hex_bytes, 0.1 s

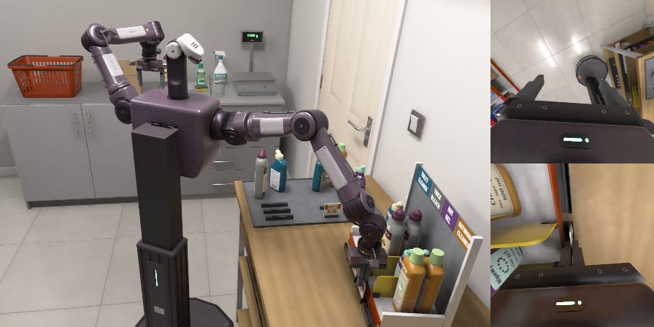R 398 892 954, 1 100 0, -100 1 3, 3. L -428 546 1862, 0 100 0, 93 0 -37, 110. Base. Camera 959, 2 45 89, 100 -3 0

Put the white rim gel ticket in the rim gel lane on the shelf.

801806802800800800E29800800800800800800000800800800
